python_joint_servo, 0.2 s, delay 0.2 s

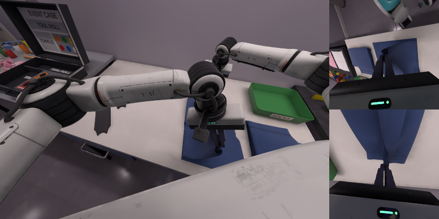R joints 85 54 -93 77 -107 73 -117, 596 -427 918, 25 -18 -95, 59 81 0, 5. L joints 83 -13 -84 92 -88 72 -108, 231 -239 994, -24 -39 -89, 47 76 -45, 7. Torso joints 398. Base. Head -15 52. Camera 143 -19 1360, 59 -16 -79, -26 -97 0
right.servo_j([1.485, 0.935, -1.626, 1.336, -1.872, 1.283, -2.050])
right.gripper.move(0.005)
left.servo_j([1.452, -0.219, -1.473, 1.611, -1.536, 1.249, -1.892])
left.gripper.move(0.007)
torso.move(0.398)
base.move(0.000, 0.000, 0.000)
head.move(-0.263, 0.907)

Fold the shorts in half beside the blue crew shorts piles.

right.servo_j([1.451, 0.952, -1.632, 1.319, -1.873, 1.256, -2.043])
right.gripper.move(0.007)
left.servo_j([1.389, -0.247, -1.508, 1.593, -1.580, 1.168, -1.896])
left.gripper.move(0.004)
